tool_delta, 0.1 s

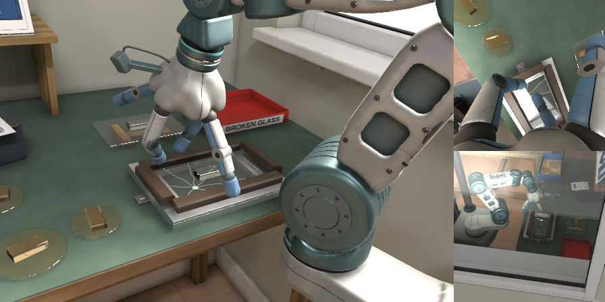R -64 310 569, -23 96 17, 59 -1 81, 24, tips 0 -23 157, 123 0 139, 0 20 156, -123 0 139. Camera 1203, 4 47 88, 100 -8 0

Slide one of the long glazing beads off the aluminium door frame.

R489508493498502481505t500499501i501500499m500504501r499500499
